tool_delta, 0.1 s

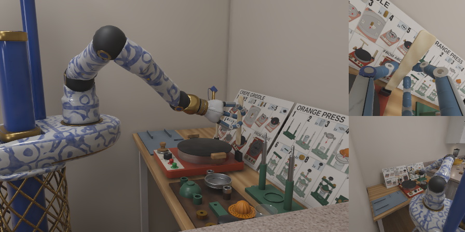R 247 253 1096, 92 30 26, 29 -6 -96, 31, tips 0 -28 146, 19 11 145, -18 11 145. Base. Camera 462, 0 22 98, 100 0 0

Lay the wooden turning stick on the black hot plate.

R488507506501507507485t500510497i499493498m499495498 B500500500
